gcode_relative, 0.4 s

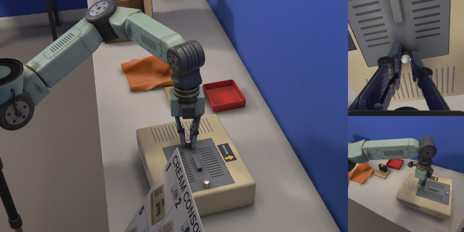R 677 -190 884, 0 0 -100, -99 16 0, 13. Camera 437 -1158 1706, 17 78 -60, 97 -24 -4

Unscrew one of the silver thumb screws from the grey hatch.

G91 G1 X0.3 Y-0.1 Z0.9 A0.0 B0.1 C-2.7 S28.5
